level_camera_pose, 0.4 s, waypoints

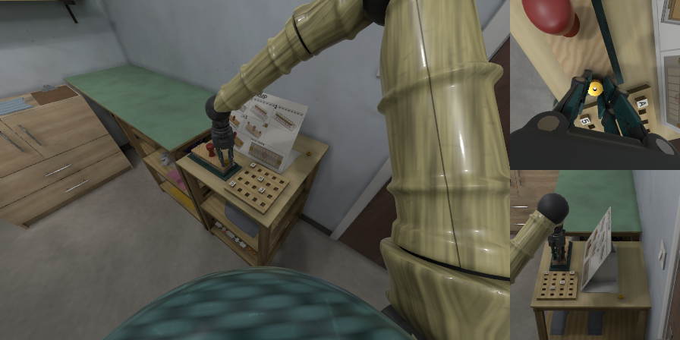R -124 495 548, 0 100 0, 97 0 24, 21. Head -5 46. Camera 565, 0 71 70, 100 0 0
R469624387500600500597500524021 E500500

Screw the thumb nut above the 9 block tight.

R469623387500600501580501441011
